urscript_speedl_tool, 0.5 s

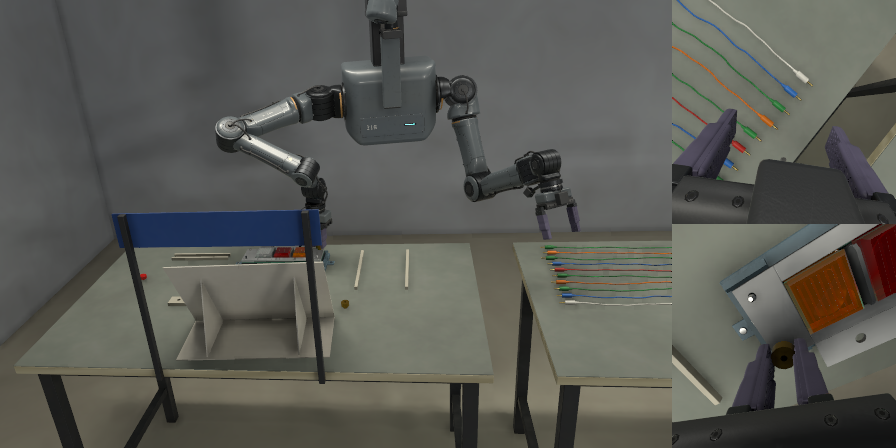R -125 894 1866, 0 100 0, -90 0 43, 23. L 607 771 1582, 16 91 -39, -93 0 -37, 94. Base. Camera 958, -3 40 91, 100 7 0

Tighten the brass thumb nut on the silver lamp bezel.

speedl(in_tool([0.000, 0.000, 0.000, 0.00, -0.01, 2.08]), a=5) # right
rq_move(211) # right
speedl(in_tool([0.000, 0.000, 0.000, 0.00, 0.00, 0.00]), a=5) # left
rq_move(0) # left
set_base([0.000, 0.000, 0.000])
